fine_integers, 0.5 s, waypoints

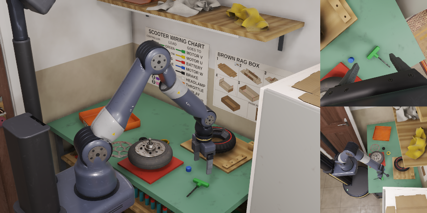R 471 -151 102, 1 0 -100, -36 -93 -1, 92. Base. Camera -595 -1011 1060, 62 64 -45, 72 -70 -1
47051,-15143,10216,-30840,5739,-117,9190,0,0,0

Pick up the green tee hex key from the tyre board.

47907,-14886,9303,-31302,4610,1226,8590,16,-6,-2
